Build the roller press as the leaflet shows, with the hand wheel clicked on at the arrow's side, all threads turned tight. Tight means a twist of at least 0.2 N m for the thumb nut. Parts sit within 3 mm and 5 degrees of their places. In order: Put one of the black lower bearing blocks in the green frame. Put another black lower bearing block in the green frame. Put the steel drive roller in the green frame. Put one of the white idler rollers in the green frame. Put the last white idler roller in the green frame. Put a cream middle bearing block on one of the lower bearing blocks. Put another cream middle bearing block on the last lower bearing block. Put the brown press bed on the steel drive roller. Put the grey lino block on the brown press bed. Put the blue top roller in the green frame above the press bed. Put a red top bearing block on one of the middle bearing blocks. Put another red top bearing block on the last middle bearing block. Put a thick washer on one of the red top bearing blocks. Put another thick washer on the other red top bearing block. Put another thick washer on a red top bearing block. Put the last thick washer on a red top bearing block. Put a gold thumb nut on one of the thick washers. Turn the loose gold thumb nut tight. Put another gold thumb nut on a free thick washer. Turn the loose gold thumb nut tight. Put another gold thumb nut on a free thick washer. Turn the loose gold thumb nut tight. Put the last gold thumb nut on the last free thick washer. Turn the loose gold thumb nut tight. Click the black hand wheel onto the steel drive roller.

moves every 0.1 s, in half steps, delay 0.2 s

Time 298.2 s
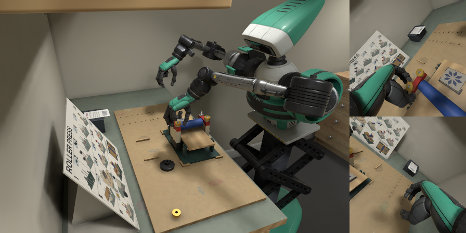C528 R492607534501600501406501467032t515524624i524571625m506571625r490541566l479539559e558583612 L504617453500600500600500499033t516477625i524430626m506429625r490460562l478461556e585560388

L500488500l500500502
L501470497r500499501l500500502
L497470468500490500500t500503500i500497500m500497500
L497490425500476500500e532496478
L495516391500466500500t500502500
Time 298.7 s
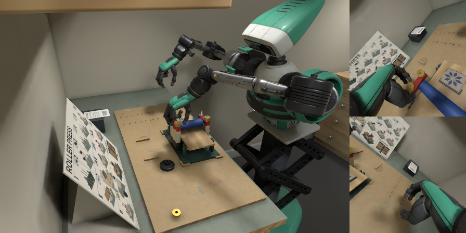C528 R492607534501600501406501467032t515524624i524571625m506571625r490541566l479539559e558583612 L504615453500600499600500499032t515477625i524430626m506429625r490461565l479461559e585560388

L495532380500464500500
L495544376500462500500
L495548376500460500500e532524473
L495546376500460500500e528518479
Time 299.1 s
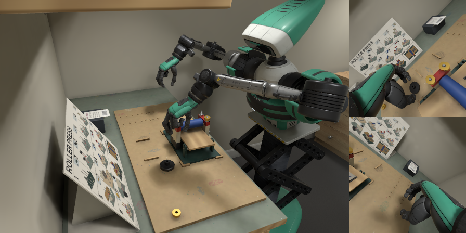C528 R492607534501600501406501467032t515524624i524571625m506571625r490541566l479539559e558583612 L504616434500600500598500520038t515480625i524427626m506427625r490460566l479461559e592561382

L494544379498462501500
L496546378497462499500
L495546376499462498500
L493546377500462500500e511518491
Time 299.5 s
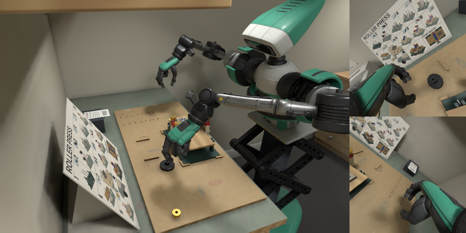C528 R492607534500600501406501467032t515524624i524571625m506571625r490541566l479539559e558583612 L503626408500600500589500546038t515480625i524427626m506427625r490460566l479461559e599566377

L493546377498462501500
L497538395498466501500
L497530421498474501500
L497514453498484501500
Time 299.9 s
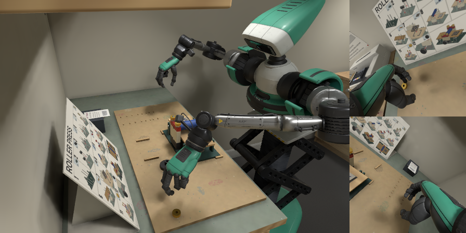C528 R492607534500600501406501467032t515524624i524571625m506571625r490541566l479539559e558583612 L502636383501600500573499568038t515480625i524427626m506427625r490460566l479461559e601571375

L498504481
hold
hold
L501502502
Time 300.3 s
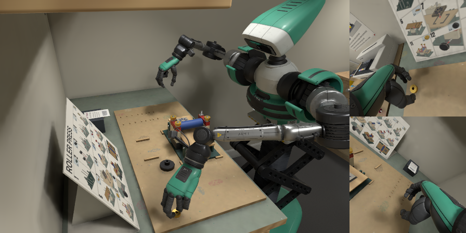C528 R492607534501600501406501467032t515524624i524571625m506571625r490541566l479539559e558583612 L502640371501600500564499577038t515480625i524427626m506427625r490460566l479461559e600574375

L501514502
L501526502
L501530502501500502500
L500526500t500496500i500504500m500502500
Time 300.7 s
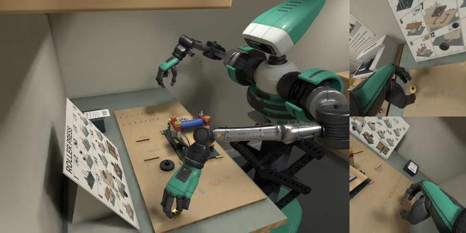C528 R492607534501600501406501467032t515524624i524571625m506571625r490541566l479539559e558583612 L502641371501600500564500577038t515480625i524427626m506427625r490460566l479461559e600574375

L502518499t500490500i500509500m500508500
L502510499t500488500i500512500m500512500
L500504500t500495500i500506500m500511500
Lt500495500i500505500m500505500
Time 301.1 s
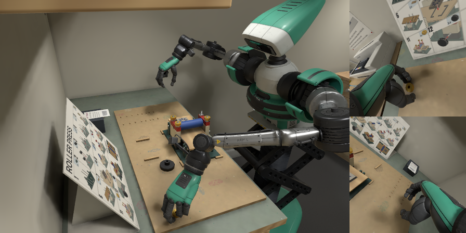C528 R492607534501600501406501467032t515524624i524571625m506571625r490541566l479539559e558583612 L502647371500600500564500577031t515476625i524430626m506429625r490460566l479461559e600576375

Lt500496498i499502499m500500499
Lt501491497i499504498m500501498r500500499l500500499
Lt501487496i499505498m500504498r500500497l501500497
hold
Lr500500497
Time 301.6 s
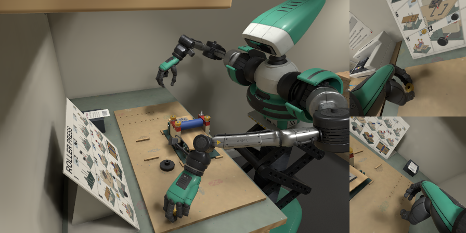C528 R492607534501600501406501467032t515524624i524571625m506571625r490541566l479539559e558583612 L502647371500600500564500577020t515472624i524438625m506436625r490460566l479461559e600577375

Lr500500497l501500498
L500498500l500500498
L500488500r500500497l500500498e503486501
L502476506r500500497l500500498e503482501
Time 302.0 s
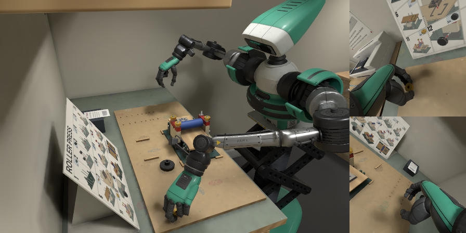C528 R492607534501600501406501467032t515524624i524571625m506571625r490541566l479539559e558583612 L502647371500600500564500577018t515470624i524438625m506436625r490460562l479461556e600577375

L511460537500494500500
L522452571500486500500m500505498r500499498l500499498
L526452597500482500500
L530458611499480498500
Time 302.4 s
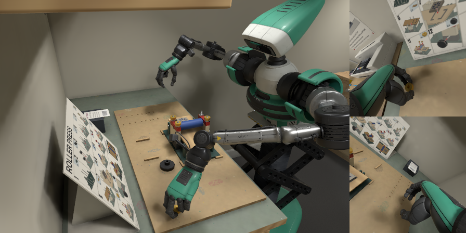C528 R492607534501600501406501467032t515524624i524571625m506571625r490541566l479539559e558583612 L503643374500600500562500578018t515470624i524438625m506436625r491460559l479461553e600574375

L532462617499478498500r499499499l500499499e464470524
L533462619499478498500e457466531
L533464619501478497500e453470537
L533462619502478499500r500499499l500499499e446470547
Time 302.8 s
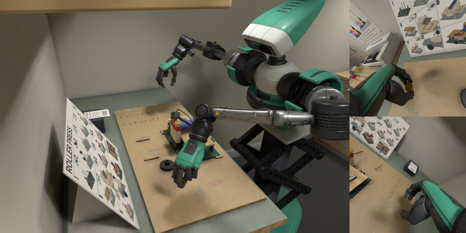C528 R492607534501600501406501467032t515524624i524571625m506571625r490541566l479539559e558583612 L508635392500600500553500585018t515470624i524438625m507436625r491459558l479460552e596569378

L533464619501478497500
L533462619499478498500
L531462619499478498500e444456574
L534462620502478499500e456424595
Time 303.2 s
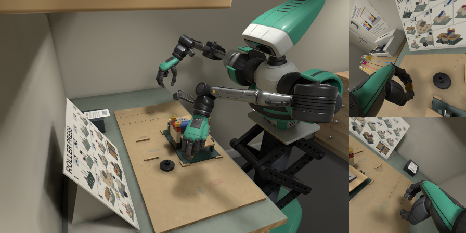C528 R492607534501600501406501467032t515524624i524571625m506571625r490541566l479539559e558583612 L515626420500600500537500593018t515470624i524438625m507436625r490458556l478458551e586563386

L535460618502478499500e469412607
L535460618502476499500e479418613
L535464618501476497500e477446610
L533462619501478497500e474476596
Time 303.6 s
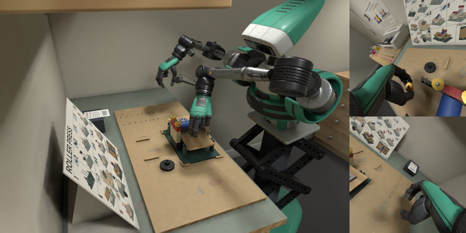C528 R492607534500600501406501467032t515524624i524571625m506571625r490541566l479539559e558583612 L521618444499600500522500598018t515470624i524438625m507436625r490458556l478458551e577550404

L532464617502480499500e470498587
L531470609502480499500e468512579
L522490573502486499500e472522551
L510510533e478526520
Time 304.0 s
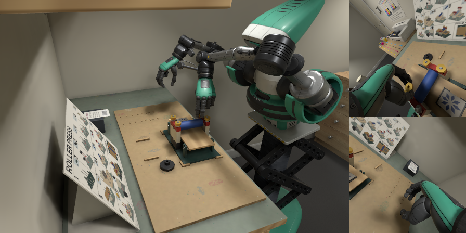C528 R492607534501600501406501467032t515524624i524571625m506571625r490541566l479539559e558583612 L527611468500600500506500600018t515470624i524438625m507436625r490458556l478458551e571543424

L503512507e487518501
L500504500500500500500
L502500499500500500500
hold
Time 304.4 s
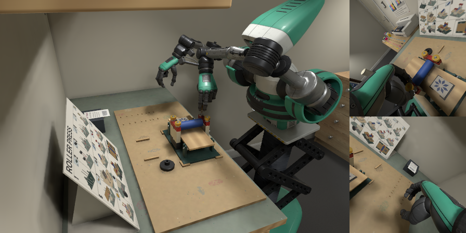C528 R492607534501600501406501467032t515524624i524571625m506571625r490541566l479539559e558583612 L530611478500600500500500600018t515470624i524438625m507436625r490458556l478458551e567547430

L500500500
L499502498
L499504498
L500506500
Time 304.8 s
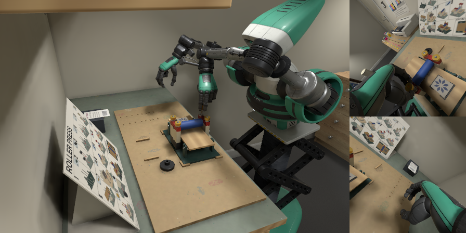C528 R492607534501600501406501467032t515524624i524571625m506571625r490541566l479539559e558583612 L530611478500600500500500600018t515470624i524438625m507436625r490458556l478458551e567547430

L500508500e491516495
L500510500e490520491
L500512500e489522494
L500510500t501490498m499506498r500499500
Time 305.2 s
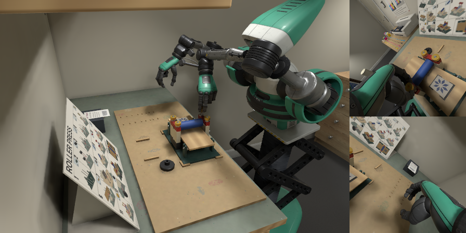C528 R492607534501600501406501467032t515524624i524571625m506571625r490541566l479539559e558583612 L530612478500600500500500600018t515470624i524438625m507436625r490458556l478458551e566548430

L503512501
L500510500
L500510500
L500510500
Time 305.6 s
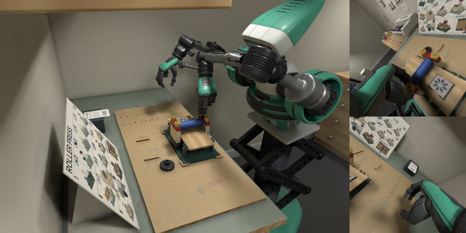C528 R492607534501600501406501467032t515524624i524571625m506571625r490541566l479539559e558583612 L530615477500600500500500600018t515470624i524438625m506436625r490457556l478458551e564551429

L500510500
L500498500
hold
hold
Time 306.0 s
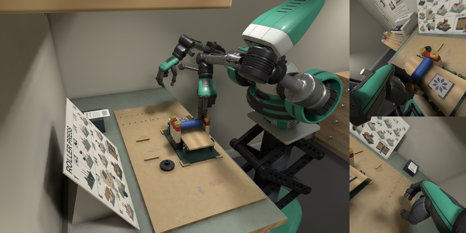C528 R492607534500600501406501467032t515524624i524571625m506571625r490541566l479539559e558583612 L530616477500600500500500600017t515470624i524438625m506437625r490457556l478458551e564552429

hold
hold
hold
L503500501500542500500t500487496i499506498m500507497e527456497
L503500501500584500500t501477492i498511497m500511495l501501501e543436479
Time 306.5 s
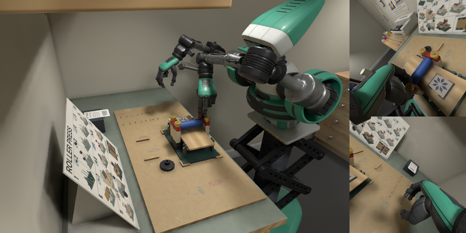C528 R492607534501600501406501467032t515524624i524571625m506571625r490541566l479539559e558583612 L530616477500600500500500600017t515470624i524438625m506437625r490457556l478458551e564552429

L504498498500606500500t502471488i497514495m500515493
L504500498499608498500t502470487i497515494
L503500497499608498500i497517494m500516493l500499500
L501500497500608500500t502471488
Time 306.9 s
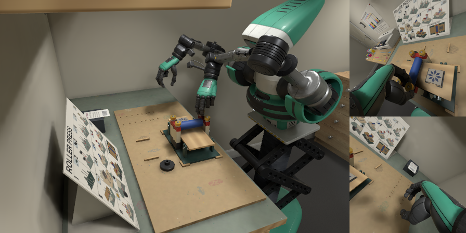C528 R492607534500600501406501467032t515524624i524571625m506571625r490541566l479539559e558583612 L530616478500600500545500589016t515469624i524438625m505437625r490457556l479459551e570544424

L503500497502608499500t502472488i497516494m500515493
L503500497502608499500t501473489i497514495m500514494e546538398
L501502497502608499500t501477492i498512496m500512495
L501502497502608499500t500479493i498511496m500511495
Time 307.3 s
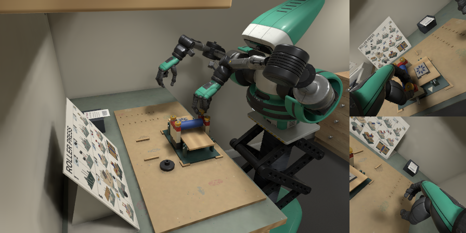C528 R492607534501600501406501467032t515524624i524571625m506571625r490541566l479539559e558583612 L530616478501600500595499532015t516468624i524439625m506437625r490457556l478458551e577547406

L501500497502604499500t500481494i498510497m500510496e536556432
L501502497502600499500t500483495i498509497m500509496
L501502497502598499500t500484495
L499500498504598498500t500485495i498509497e490582476
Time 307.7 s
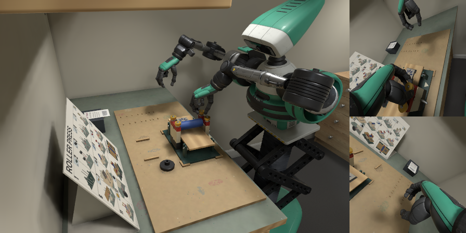C528 R492607534501600501406501467032t515524624i524571625m506571625r490541566l479539559e558583612 L530616477501600499590499457016t515469624i524438625m506437625r490457556l478458551e585558389

L499500498504574498500t500493498i499504499m500505498
L499500498504536498500t501500500i500499500m500501500
L500500500t500501500i500499500m500499500
L500500500500498500500t500501500i500498500m500498500
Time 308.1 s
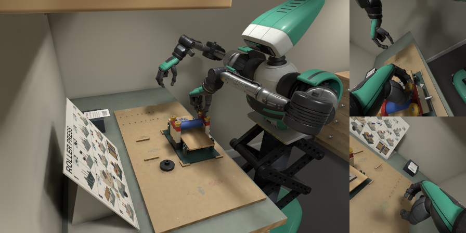C528 R492607534501600501406501467032t515524624i524571625m506571625r490541566l479539559e558583612 L530616477500600499547499412017t515469624i524438625m506437625r490457556l478458551e585571384

Lt499501500i500498500m500498500
L500500500500496500500t499503500i500496500m500497500
L502502499499474498500t499506500i500494500m500494500r500502504l500500502
L502502499499438498500t500505500i499496500m500496500r500501504l501502505
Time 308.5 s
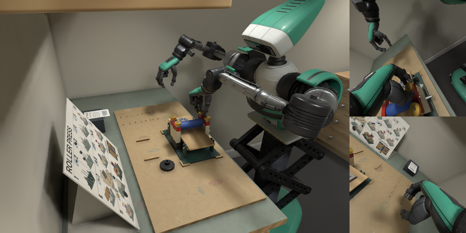C528 R492607534500600501406501467032t515524624i524571625m506571625r490541566l479539559e558583612 L530616477500600500544500410021t515471625i525436626m506434625r490457556l478458551e584572384

L503500501500412500500t500502500m500499500r500503505l500501503
L503498501498402501500r500501506l501502505
L501498502498400501500
L499498503499400503500m501500500
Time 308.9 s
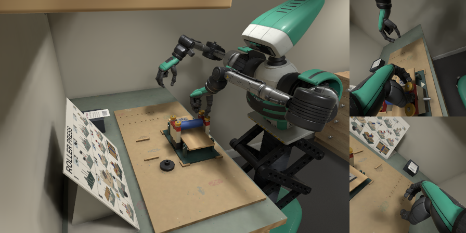C528 R492607534501600501406501467032t515524624i524571625m506571625r490541566l479539559e558583612 L530617477501600500574499432031t515476625i524431626m506430625r490459560l479459555e586566385

L499498503499400503500r500500502l500500502e460448569
L500498500498400501500l500500501
L500498500497400499500e456456590
L501498502497402499500
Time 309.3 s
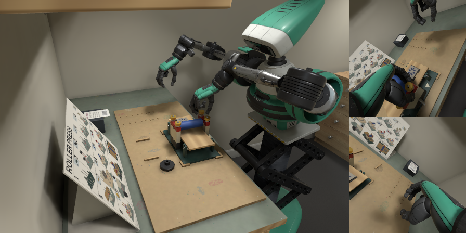C528 R492607534501600501406501467032t515524624i524571625m506571625r490541566l479539559e558583612 L530616477501600501600499497030t515476625i524431626m506431625r490460565l479460558e580555395

L501498502498426501500
L501500502498464501500
L500500500497490499500
L502500499
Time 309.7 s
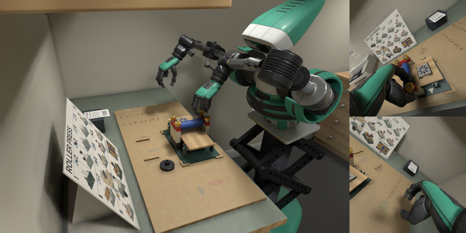C528 R492607534500600501406501467032t515524624i524571625m506571625r490541566l479539559e558583612 L530616477500600501584499554030t515476625i524431626m507431625r490460566l479460559e572549411

hold
L496498491
L486500473
L481502467
